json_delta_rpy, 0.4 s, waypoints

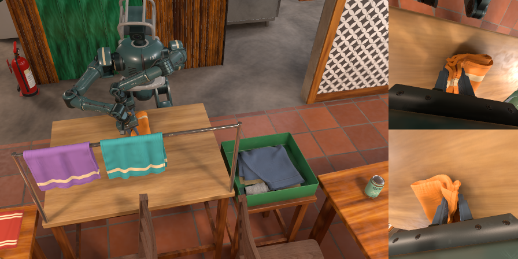R 459 -106 820, -11 31 -94, -1 -95 -31, 21. L 329 -104 821, 15 33 -93, 2 94 33, 20. Base. Camera 1939 -112 2242, -70 17 -69, 22 98 1

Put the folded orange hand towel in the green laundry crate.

{"right": {"position": {"x": 1.2, "y": 5.6, "z": -3.0}, "rotation": {"roll": -0.1, "pitch": 0.2, "yaw": 0.0}, "grip": 0.08}, "left": {"position": {"x": 0.0, "y": 6.3, "z": -2.5}, "rotation": {"roll": -0.3, "pitch": 0.3, "yaw": 0.0}, "grip": 0.08}, "base": {"forward": -0.1, "left": 0.0, "turn_left": 0.0}}
